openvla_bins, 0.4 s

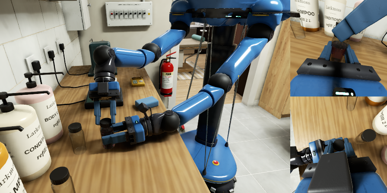R -125 77 574, 7 97 -23, -100 6 -8, 37. L -131 128 599, -97 18 -18, -24 -42 87, 42. Camera 423, -1 -90 -44

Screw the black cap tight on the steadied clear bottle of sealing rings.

128 129 128 129 179 153 0 128 128 128 128 128 128 89
